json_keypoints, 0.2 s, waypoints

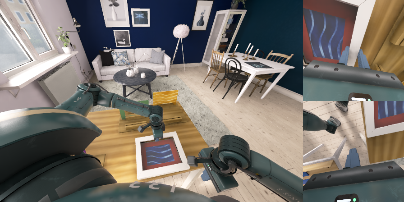R 321 -47 116, -1 1 -100, 71 70 0, 0. L 401 223 41, 7 0 -100, 71 70 5, 26. Base. Head 35 38. Camera 100 49 583, 65 45 -61, 57 -82 0
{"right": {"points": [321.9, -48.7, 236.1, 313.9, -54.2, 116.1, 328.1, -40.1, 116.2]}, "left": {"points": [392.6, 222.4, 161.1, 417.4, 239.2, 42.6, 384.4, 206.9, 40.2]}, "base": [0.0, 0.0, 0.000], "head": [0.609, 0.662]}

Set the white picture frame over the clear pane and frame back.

{"right": {"points": [321.8, -48.7, 236.3, 313.8, -54.2, 116.3, 328.1, -40.0, 116.4]}, "left": {"points": [396.2, 220.7, 158.9, 409.7, 229.7, 39.6, 395.5, 215.7, 38.6]}, "base": [-0.1, 0.0, 0.000]}
